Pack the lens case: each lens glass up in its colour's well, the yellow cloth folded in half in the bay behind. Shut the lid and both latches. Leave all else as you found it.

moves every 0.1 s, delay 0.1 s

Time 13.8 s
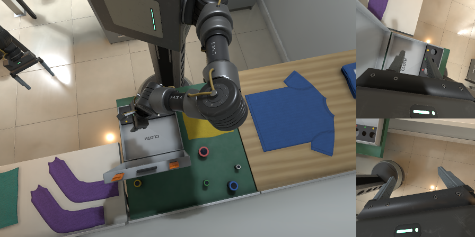C573 R340704350531586461422500437110e308627431 L453704304453587484468500595054e537607296

B500500575
B500500570
R500499501 B500500566
B500500562
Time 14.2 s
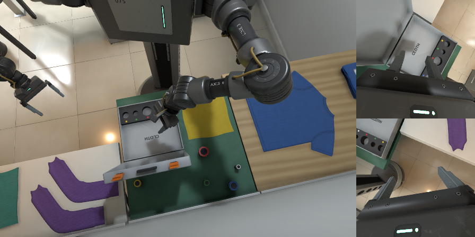C573 R360704322539587469438500421110e310628395 L480704304457587474447500585054e563607314

B500500555
B500500548
B500500543
R499500501 L499500500 B500500537
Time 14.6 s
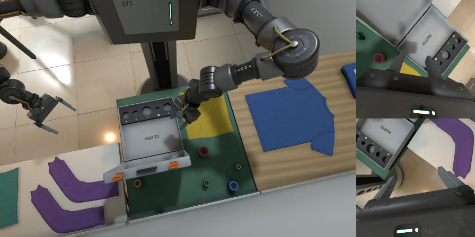C573 R377704306544587476452500412110e316628371 L499704307462587467434500575054e578607330

B500500529
B500500521
L499499500 B500500514
R498500501
